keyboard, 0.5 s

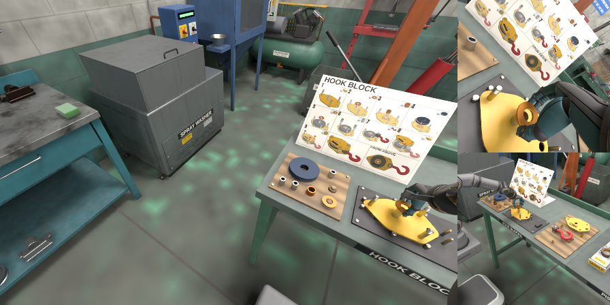R 514 500 295, -1 100 0, 56 0 83, 40, tips 12 11 104, 20 64 105, 5 64 105. Base. Camera 571, 0 69 72, 100 0 0

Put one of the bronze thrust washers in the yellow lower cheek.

> d1 f3 w1 x15
